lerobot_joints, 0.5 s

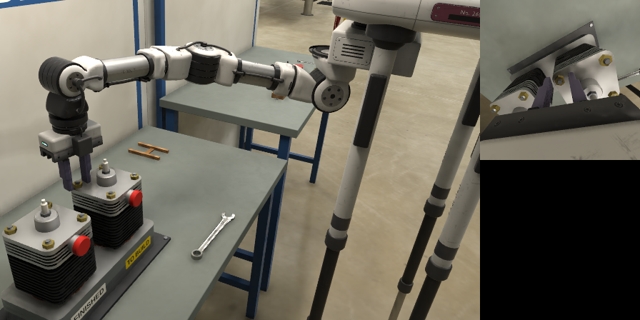R joints -27 101 -93 51 -80 94 92, 649 536 221, 0 0 -100, -24 -97 0, 32. Torso joints 667. Base. Camera 100 1104 695, 28 -83 -48, -93 -36 8
{"j1.pos": -27.2, "j2.pos": 100.6, "j3.pos": -93.3, "j4.pos": 50.5, "j5.pos": -79.8, "j6.pos": 94.3, "j7.pos": 91.7, "grip.pos": 29, "t1.pos": 667.2, "forward.pos": 0.0, "left.pos": 0.0, "turn_left.pos": 0.0}

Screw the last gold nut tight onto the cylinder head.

{"j1.pos": -26.7, "j2.pos": 105.3, "j3.pos": -91.2, "j4.pos": 49.9, "j5.pos": -77.5, "j6.pos": 99.0, "j7.pos": 91.4, "grip.pos": 41, "t1.pos": 667.2, "forward.pos": 0.0, "left.pos": 0.0, "turn_left.pos": 0.0}
